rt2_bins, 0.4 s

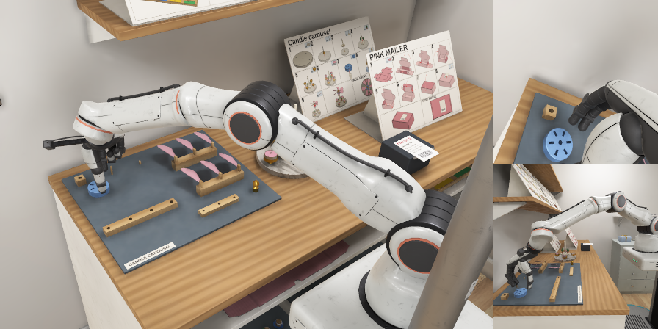R 840 297 62, 1 -1 -100, 95 -33 1, 68, tips 22 22 177, 34 111 178, 9 111 178, -14 57 94, -31 55 84. Base. Camera -215 617 898, 63 -49 -60, -59 -80 4

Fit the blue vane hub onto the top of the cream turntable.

0 131 134 123 127 128 129 129 128 128 128 128 128 128 128 128 128 128 128 128 128 128 128 128 128 128
